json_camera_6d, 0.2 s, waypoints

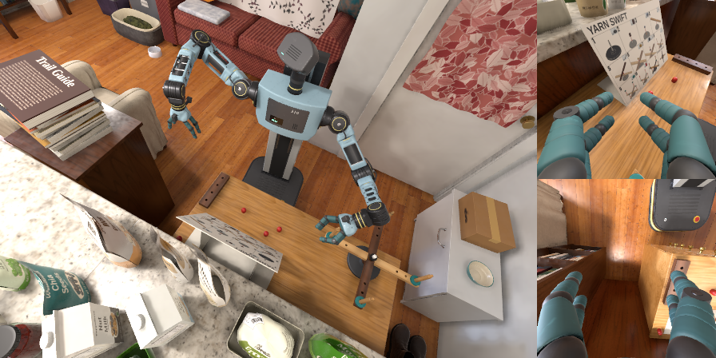R -396 -236 1159, -12 52 84, 93 35 -9, 112, tips 19 -66 131, 19 66 131, -19 66 131, -19 -66 131. L 211 213 970, -87 39 30, -20 -84 50, 34, tips 19 25 131, 19 -25 131, -19 -25 131, -19 26 131. Base. Camera 1831, 12 -53 -84
{"right": {"position": [-0.396, -0.236, 1.159], "rotation": [0.347, -0.774, 0.529, 0.931, 0.355, -0.091], "gripper": 0.112, "thumb": [0.019, -0.066, 0.131], "index": [0.019, 0.066, 0.131], "middle": [-0.019, 0.066, 0.131], "ring": [-0.019, -0.066, 0.131]}, "left": {"position": [0.211, 0.213, 0.970], "rotation": [-0.451, -0.372, -0.811, -0.203, -0.842, 0.500], "gripper": 0.034, "thumb": [0.019, 0.025, 0.131], "index": [0.019, -0.025, 0.131], "middle": [-0.019, -0.025, 0.131], "ring": [-0.019, 0.026, 0.131]}, "base": [0.000, 0.000, 0.000]}

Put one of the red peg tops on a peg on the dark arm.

{"right": {"position": [-0.396, -0.236, 1.159], "rotation": [0.347, -0.774, 0.529, 0.931, 0.355, -0.091], "gripper": 0.112, "thumb": [0.019, -0.066, 0.131], "index": [0.019, 0.066, 0.131], "middle": [-0.019, 0.066, 0.131], "ring": [-0.019, -0.066, 0.131]}, "left": {"position": [0.169, 0.202, 1.020], "rotation": [-0.446, -0.372, -0.814, -0.198, -0.846, 0.495], "gripper": 0.033, "thumb": [0.018, 0.025, 0.131], "index": [0.019, -0.025, 0.131], "middle": [-0.019, -0.025, 0.131], "ring": [-0.019, 0.026, 0.130]}, "base": [0.000, 0.000, 0.000]}
